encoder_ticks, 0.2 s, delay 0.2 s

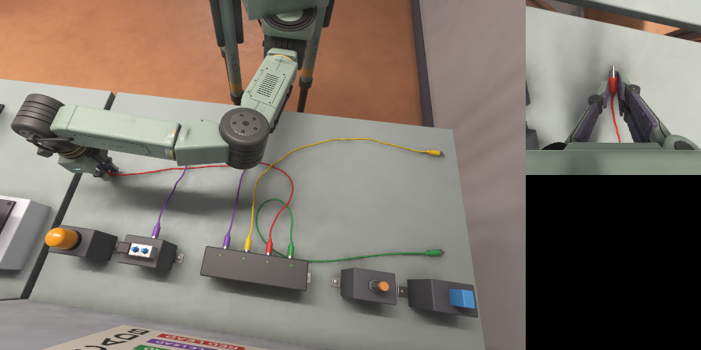R joints 25 102 83 84 79 93 -8, 429 -547 34, -2 -9 -100, -98 21 0, 14. Torso joints 580. Base. Camera 793 -204 677, -37 8 -93, 24 97 -1
2335,3213,2990,3004,2946,3108,1952,14,580,0,0,2048

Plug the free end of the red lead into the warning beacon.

2341,3254,2990,2988,2929,3123,1765,0,580,0,0,2048
